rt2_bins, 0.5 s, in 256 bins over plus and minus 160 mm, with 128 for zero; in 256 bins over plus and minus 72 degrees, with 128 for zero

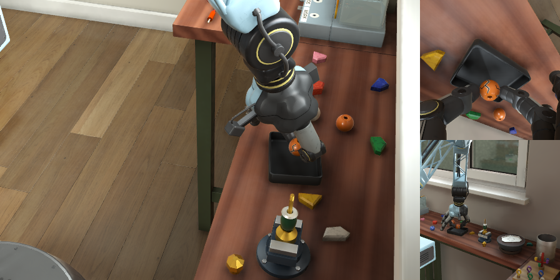R 696 203 50, 26 27 -93, -65 76 4, 27, tips 0 -27 175, 30 97 175, 0 23 178, -30 95 176. Camera 695 -502 688, -16 72 -68, 98 22 0

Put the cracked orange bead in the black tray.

0 128 128 118 128 128 128 235 128 128 128 128 128 128 128 128 128 128 128 128
